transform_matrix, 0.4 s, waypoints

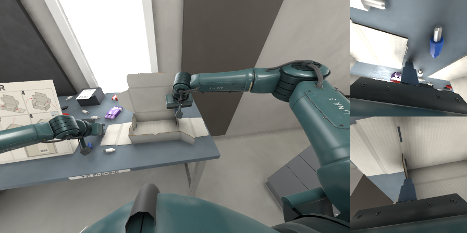R 561 -114 79, 42 1 -91, 1 100 2, 0. L 552 267 16, 61 -4 -79, 7 100 0, 0. Base. Camera 108 -16 448, 74 -15 -66, -19 -98 0
right matrix: -0.908 0.006 0.420 0.561 0.012 1.000 0.011 -0.114 -0.420 0.015 -0.908 0.079; gripper: 0.000
left matrix: -0.793 0.071 0.605 0.552 0.057 0.997 -0.042 0.267 -0.607 0.002 -0.795 0.016; gripper: 0.000
base: 0.000 0.000 0.000

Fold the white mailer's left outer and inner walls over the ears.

right matrix: -0.926 0.008 0.378 0.557 0.010 1.000 0.005 -0.115 -0.378 0.008 -0.926 0.052; gripper: 0.001
left matrix: -0.797 0.073 0.599 0.553 0.058 0.997 -0.045 0.254 -0.601 -0.001 -0.799 0.013
